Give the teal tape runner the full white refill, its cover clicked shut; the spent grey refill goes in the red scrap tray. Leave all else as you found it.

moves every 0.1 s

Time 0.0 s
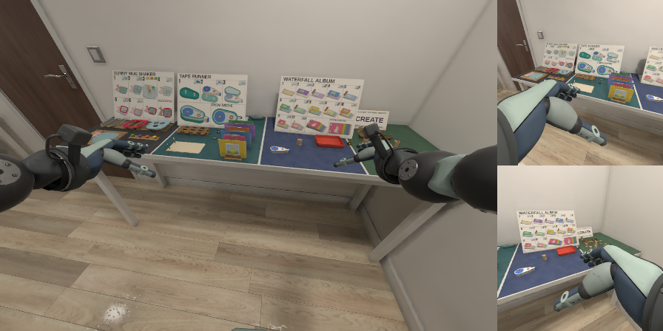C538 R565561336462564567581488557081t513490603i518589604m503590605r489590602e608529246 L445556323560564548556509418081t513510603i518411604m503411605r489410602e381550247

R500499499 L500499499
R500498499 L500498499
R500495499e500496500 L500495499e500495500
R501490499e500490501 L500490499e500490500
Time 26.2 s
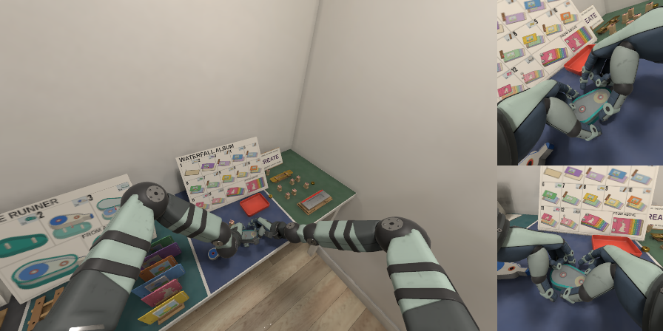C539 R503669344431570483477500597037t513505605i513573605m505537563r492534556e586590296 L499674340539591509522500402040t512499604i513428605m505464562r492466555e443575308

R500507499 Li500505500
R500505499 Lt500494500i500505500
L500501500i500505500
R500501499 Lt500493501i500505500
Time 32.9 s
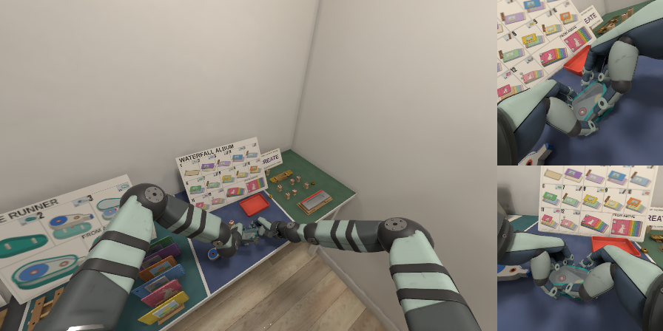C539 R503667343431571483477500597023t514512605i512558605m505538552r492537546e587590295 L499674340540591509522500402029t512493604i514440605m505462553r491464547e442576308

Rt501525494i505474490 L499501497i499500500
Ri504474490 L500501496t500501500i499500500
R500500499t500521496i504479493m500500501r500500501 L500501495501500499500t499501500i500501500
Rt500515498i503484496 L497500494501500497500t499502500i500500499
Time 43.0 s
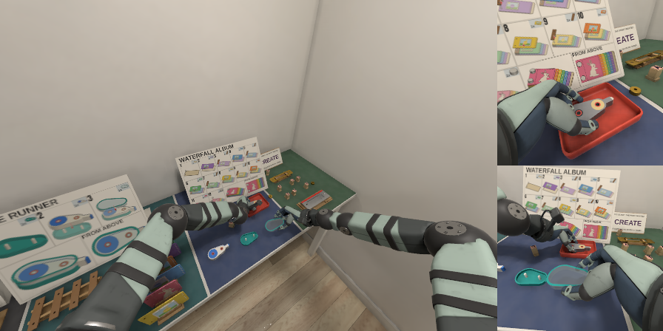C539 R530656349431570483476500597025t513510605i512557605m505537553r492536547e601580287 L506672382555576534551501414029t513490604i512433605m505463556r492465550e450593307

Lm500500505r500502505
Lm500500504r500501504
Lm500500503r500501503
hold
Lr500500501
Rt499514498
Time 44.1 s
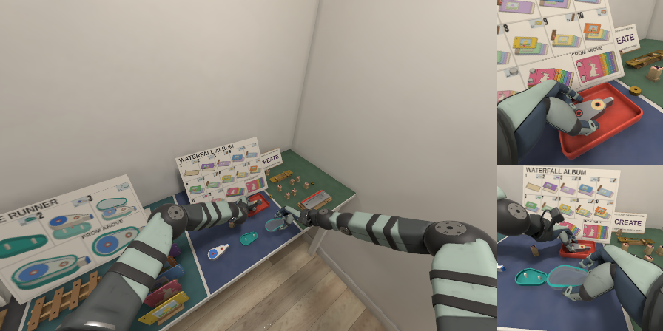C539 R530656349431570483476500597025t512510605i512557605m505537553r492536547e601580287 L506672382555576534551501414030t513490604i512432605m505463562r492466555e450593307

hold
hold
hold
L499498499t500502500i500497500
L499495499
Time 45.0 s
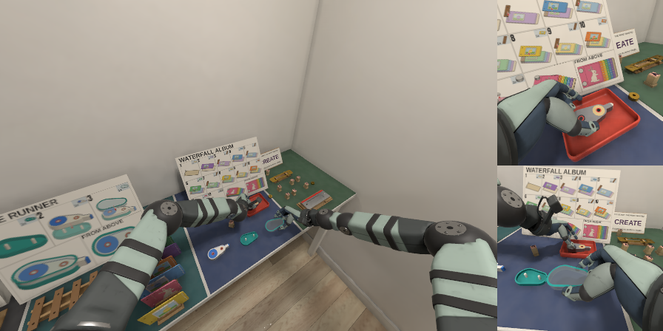C539 R530656349431570483476500597025t512510604i512557605m505537553r492536547e601580287 L505666382555576534551502414033t513492604i512429605m505463562r492466555e447589308

L488478485500500502500t500503500i500497500
L481480477499501504500
L474484469499501505500
L470488463499501505500
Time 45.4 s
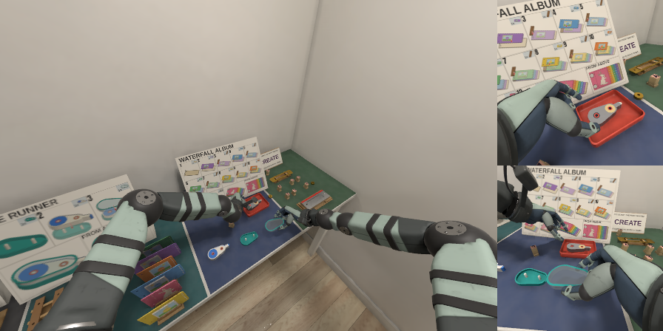C539 R530656349431570483476500597025t513510605i512557606m505537553r492536547e601580287 L497658372551579533550504414037t513494604i512427605m505463562r492466555e436579307

L468492458498501505500t500501500
L469495455498500504500
L470497454498500503500
L470499454498500502500
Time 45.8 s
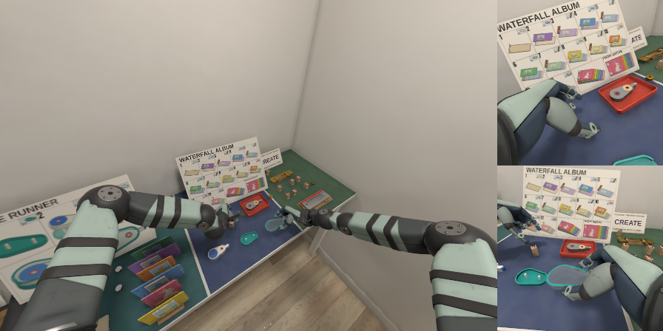C539 R530656350431570483476500597025t513510605i512557606m505537553r492536547e601580287 L484655354546583531549505413038t513495604i512427605m505463562r492466555e422573304

L470502454497499502500e472500488
L471505454497498501500e474504487
L471509455497498501500e476506487
L472511457497499501500e476505487
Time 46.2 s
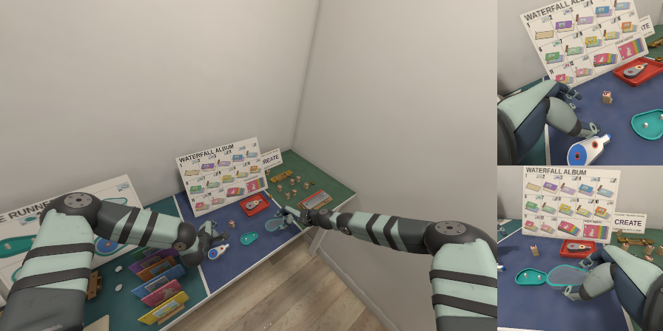C539 R531656350431570483476500597025t513510605i512557606m505537553r492536547e602580287 L471657334544585529551503414038t513495604i512427605m505463562r492466555e410573298

L477512463497499501500e479506487
L482510470497498501500
L489507480
L494504490
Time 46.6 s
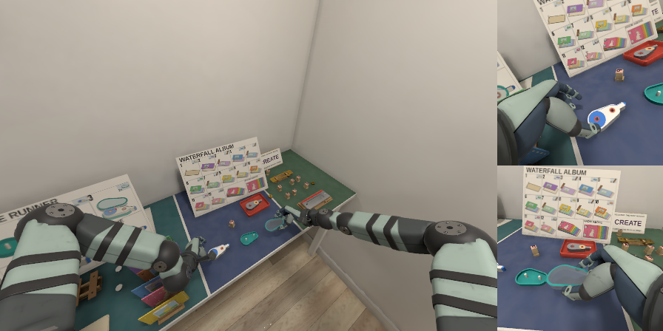C539 R531656350431571483476500597025t513510605i512557606m505537553r492536547e602580287 L463661321543586527553500415038t513495604i512427605m505463562r492466555e404576294

L498501496
hold
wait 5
L501500499
hold
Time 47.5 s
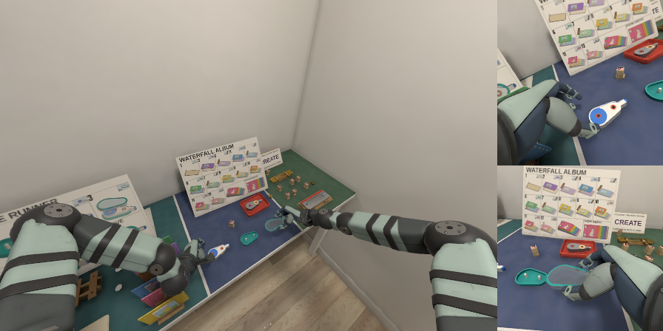C539 R531656350431571483476500597025t513510605i512557606m505537553r492536547e602580287 L462662320542587527553500415038t513495604i512427605m505463562r492466555e403575293

hold
hold
L502501500
L504503502
L508506504
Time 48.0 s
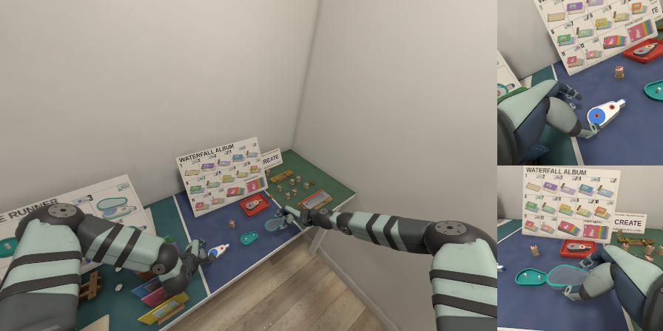C539 R531656350431571483477500597025t513510605i512557606m505537553r492536547e602580287 L463662321542586527553500415038t513495604i512427605m505463562r492466555e404576294

L512510506500501500500
L513512506
L511512505
L507511503
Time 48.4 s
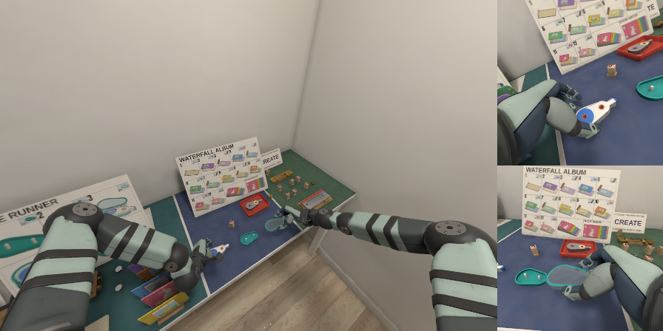C539 R530656350431571483477500597025t513510605i512557606m505537553r492536547e601580287 L468668324543587526552500415038t513495604i512427605m505463562r492466555e410580298

L503510500e508502506
L500509499e507500504
L500508499e509499504
L500505500e507499503
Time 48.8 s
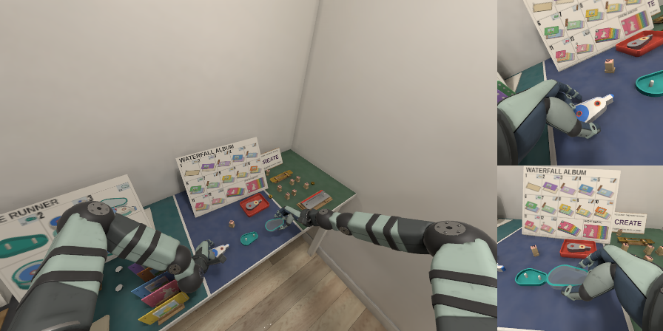C539 R531657350431571483477500597025t513510605i512557606m505537553r492536547e601580287 L469673324543587526552500415038t513495604i512427605m505463562r492466555e413581300

L500503499e504500502
Le502500501
hold
hold
Lt500498500i500502500
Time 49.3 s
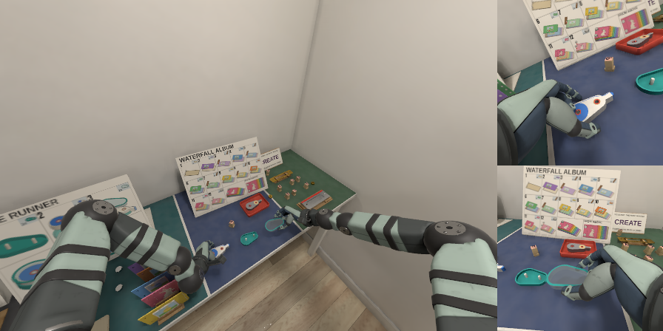C539 R530656350431570483476500597025t513510605i512557606m505537553r492536547e601580287 L469673324543587526552500415038t513495604i512427605m505463562r492466555e414581300

Lt500494500i500505500
hold
Lt500495500i500505500
Lt500496500i500505500
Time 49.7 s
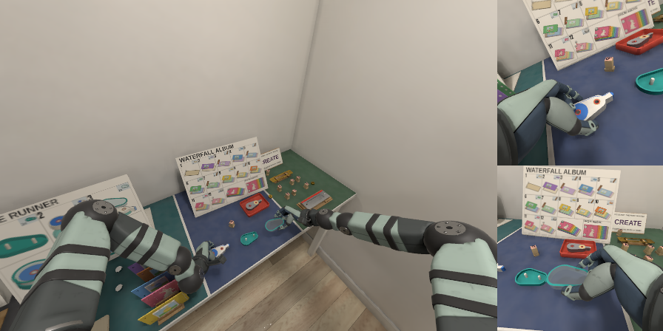C539 R531656350431570483477500597025t513510605i512557606m505537553r492536547e601580287 L469673324543587526552500415029t513489604i512432605m505463562r492466555e414581300

Lt500496500i500505500
Li500505500
Lt500496500i500505500
Lt500496500i501505500
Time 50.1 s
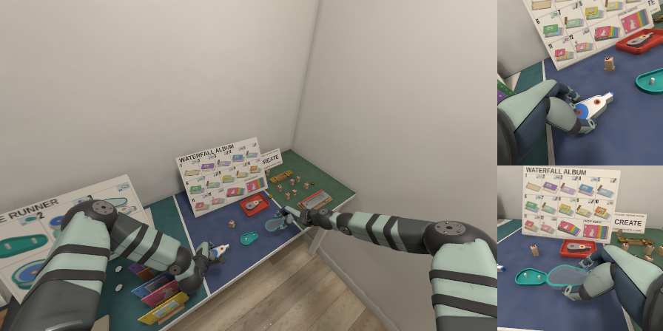C539 R531656350431570483476500597025t513510605i512557606m505537553r492536547e601580287 L469673324543587526552500415023t513486604i512438605m505463562r492466555e414581300

Lt500496500i501505500
Lt500498500i501503500
Lt500494499i500507499m500500499r500500499
Lt501489498i501510497m500500497r500500497
